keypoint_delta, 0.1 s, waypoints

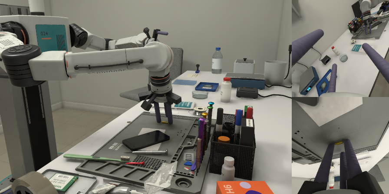R 64 308 811, 13 94 32, -98 17 -11, 33. L 89 86 1270, 43 7 -90, -87 30 -40, 116. Camera 327, -1 27 96, 100 2 0

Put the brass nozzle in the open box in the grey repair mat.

R500501498504499501495501500 L500500500501500499501500499
